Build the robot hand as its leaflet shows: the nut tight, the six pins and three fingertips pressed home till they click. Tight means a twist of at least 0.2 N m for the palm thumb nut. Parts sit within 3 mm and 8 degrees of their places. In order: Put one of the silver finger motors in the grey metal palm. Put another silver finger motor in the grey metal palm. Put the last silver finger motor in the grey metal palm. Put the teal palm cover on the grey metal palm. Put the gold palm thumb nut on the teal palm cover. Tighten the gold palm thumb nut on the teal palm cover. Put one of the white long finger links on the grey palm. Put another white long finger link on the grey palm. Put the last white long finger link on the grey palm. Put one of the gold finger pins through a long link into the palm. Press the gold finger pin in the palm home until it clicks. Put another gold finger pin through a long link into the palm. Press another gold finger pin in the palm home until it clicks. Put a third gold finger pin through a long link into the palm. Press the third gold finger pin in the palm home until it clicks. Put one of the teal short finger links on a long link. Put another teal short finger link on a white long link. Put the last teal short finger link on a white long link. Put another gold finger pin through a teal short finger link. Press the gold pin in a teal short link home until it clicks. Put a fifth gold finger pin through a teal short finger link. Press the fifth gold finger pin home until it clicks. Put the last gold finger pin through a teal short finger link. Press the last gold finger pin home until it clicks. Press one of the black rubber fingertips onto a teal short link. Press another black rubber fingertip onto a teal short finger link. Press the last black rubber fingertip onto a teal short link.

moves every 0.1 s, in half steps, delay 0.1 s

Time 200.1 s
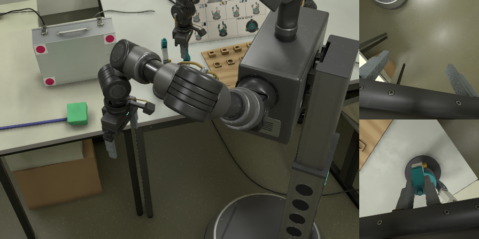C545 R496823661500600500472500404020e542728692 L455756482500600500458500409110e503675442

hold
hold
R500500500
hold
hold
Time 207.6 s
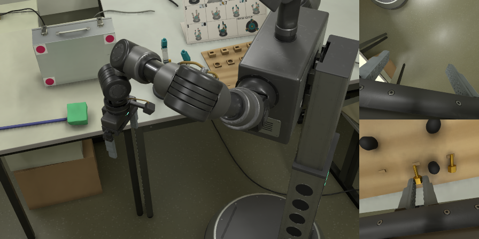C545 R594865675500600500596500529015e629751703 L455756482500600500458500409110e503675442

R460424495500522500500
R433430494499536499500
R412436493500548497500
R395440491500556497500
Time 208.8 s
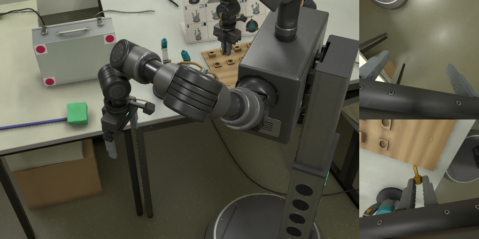C545 R538827670500600500571500430015e581737708 L454756482500600500458500409110e503675442

R384444488500564500500e403438465
R382444489501562501500e410448461
R387450488501562501500e420450456
R381454488501566501500e414452448
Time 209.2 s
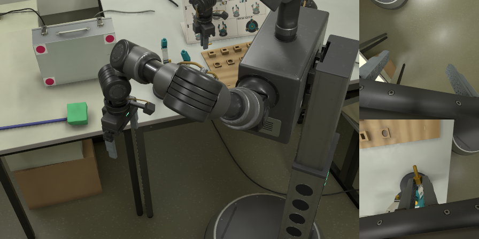C545 R514816668500600500533500406015e562725701 L455756482500600500458500409110e503675442

R378462488499566501500e413468444
R375474488499568501500e410492441
R377486487501568501500e411504437
R375494488501568501500e408512428
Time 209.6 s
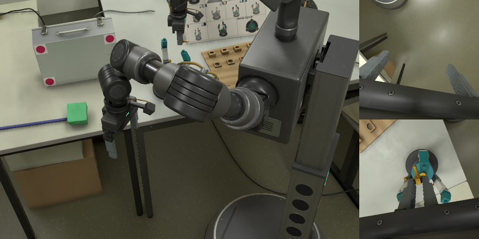C545 R489809665500600500486500401015e543718690 L455756482500600500458500409110e503675442

R377498487501568501500e409518421
R385504489501564501500
R397514489501558501500
R421532493501544501500
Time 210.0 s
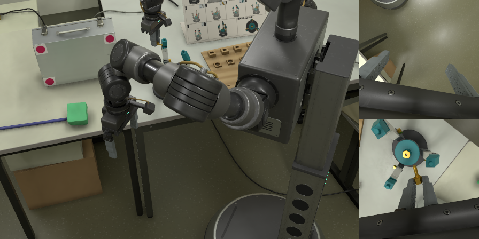C545 R464808663501600500442500418015e524722674 L455756482500600500458500409110e503674442

R446550495501530501500
R473570502501516501500
R492580503
R500578503
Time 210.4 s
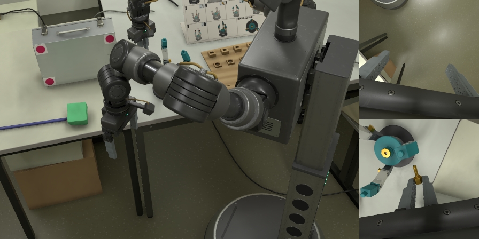C545 R454819662501600500428501431015e513732661 L454756482500600500458500409110e503675442

R501568501
R501550501
R501532501
R500514500
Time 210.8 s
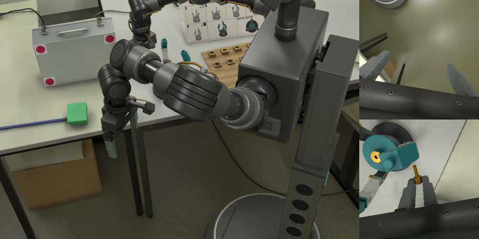C545 R454832662500600500428500431015e512742660 L454756482500600500458500409110e503675442

hold
R501500501
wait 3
R501500499
R506498497
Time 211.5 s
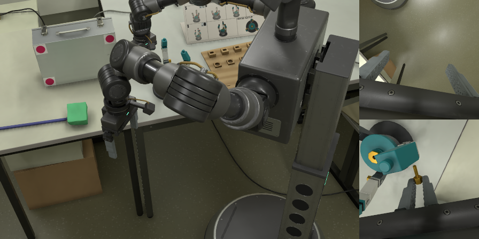C545 R454833662500600501428500431015e512743660 L455756482500600500458500409110e503675442

R508498494500498500500
R510498493
R510500493
R508500491
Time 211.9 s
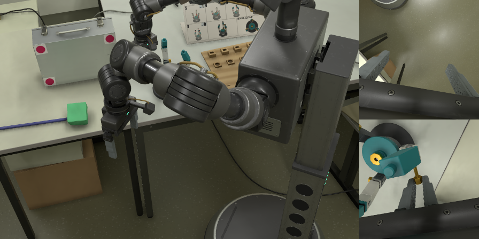C545 R455833661500600501429500430015e513742661 L455756482500600500458500409110e503675442

R508500491
R507498493
R507498493500500503500
R507498493503500506500
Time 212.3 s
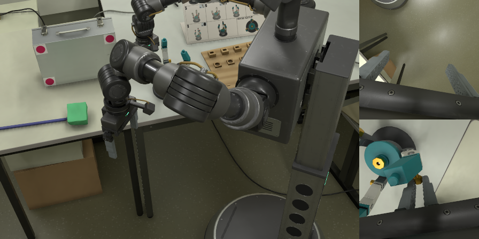C545 R457833660500600501428501430015e514742663 L455756482500600500458500409110e503675442

R510498493504498504500
R510498493
R508500491
R510500490
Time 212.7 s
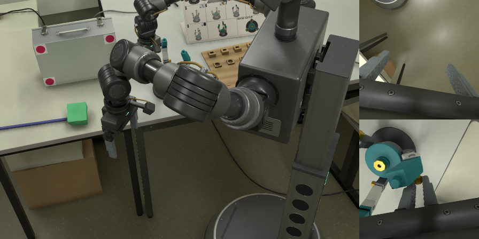C545 R458832658497600503429500430015e516741667 L455756482500600500458500409110e503675442

R510500493
hold
R504500499
hold
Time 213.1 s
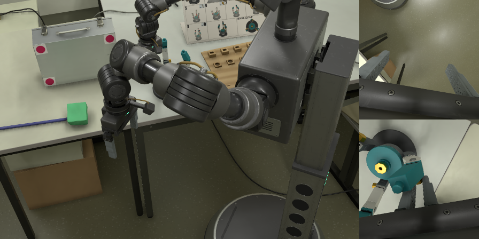C545 R459832657497600503429500430015e517741667 L454756482500600500458500409110e503675442

hold
R501500501497500497500
R497502503494500494540
R497502503496500496540
R499500501499500499540
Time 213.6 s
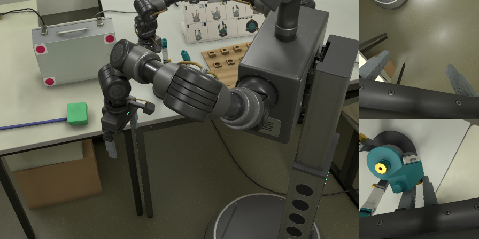C545 R459833658499600500429500430020e516742666 L455756482500600500458500409110e503675442

R501500501500500500540
R501500501500500500530
hold
hold
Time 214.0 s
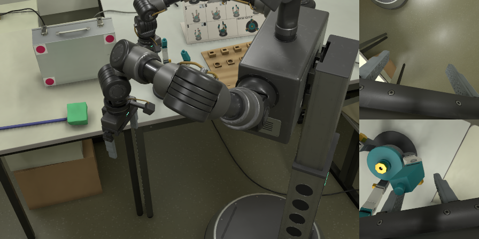C545 R459833658500600500429500430063e516742666 L455756482500600500458500409110e503675442

hold
R501500499500494500500
R506498491500458500500
R510496487500416500500e501472501
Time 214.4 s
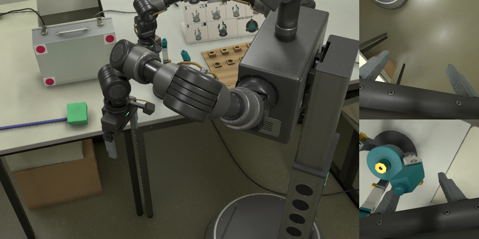C545 R459833658500600500432500427072e516742666 L455756482500600500458500409110e503675442

R515494484500394500500
R518492484500390500500
R517494488499392499500
R514496491499390499500
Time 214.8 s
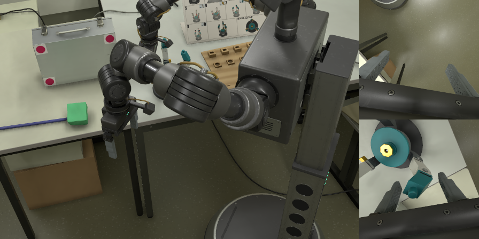C545 R462832654499600500499500400072e516736667 L455756482500600500458500409110e503675442

R508498497500390500500
R506500500500398500500e503490503
R503500503500432500500
R501504501500472500460e501510504
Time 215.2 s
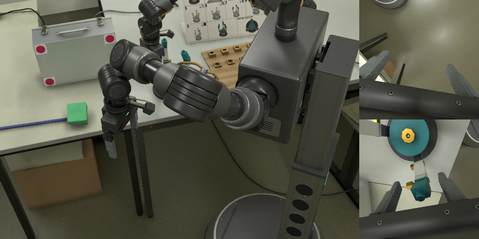C545 R464832654500600500566500425072e517732667 L455756482500600500458500409110e503675442

R500504500500496500460
R500506500500502500460
R500502500500502500460
R500502500500500500460
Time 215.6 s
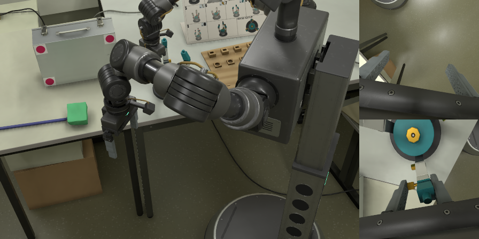C545 R464832654500600500570500429040e517733667 L455756482500600500458500409110e503675442

R501502501500500500464
hold
hold
hold
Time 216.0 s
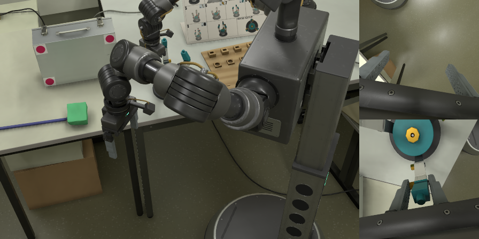C545 R464832654500600499570500429035e517734667 L455756482500600500458500409110e503675442

hold
hold
R499502501501500499515
hold
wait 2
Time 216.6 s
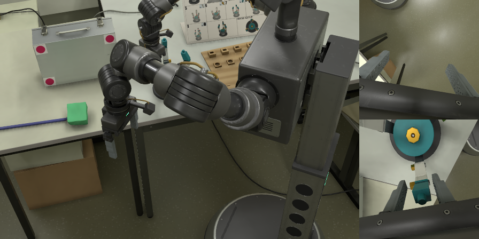C545 R464833654501600500570500429050e517734667 L455756482500600500458500409110e503675442

R501498499
hold
hold
hold
R500490500
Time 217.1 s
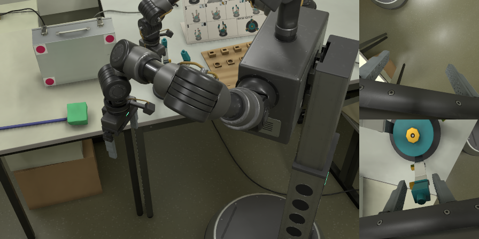C545 R464832654500600500570500429050e517734667 L455756482500600500458500409110e503675442

R500476500
R500454500
R501436501
R504420501500502500500
